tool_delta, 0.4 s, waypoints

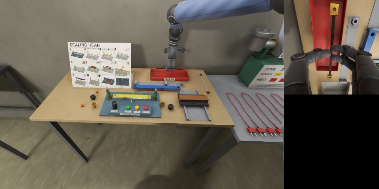R 197 490 786, -1 100 -1, -6 -1 -100, 1, tips 0 -13 158, 15 11 160, -15 11 160. Base. Head -4 43. Camera 574, 0 69 72, 100 0 0

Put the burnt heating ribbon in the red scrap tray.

R511488520501501501499t500503498i500497498m500497499 B500500500
